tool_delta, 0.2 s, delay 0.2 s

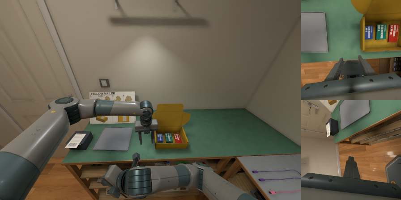R -208 564 202, -68 70 24, 65 72 -23, 0. L -21 562 416, 0 100 0, 99 -1 12, 61. Base. Camera 685, 0 52 86, 100 0 0

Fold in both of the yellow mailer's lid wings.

R505502499500500500500 L503504502501500500500 B501500500
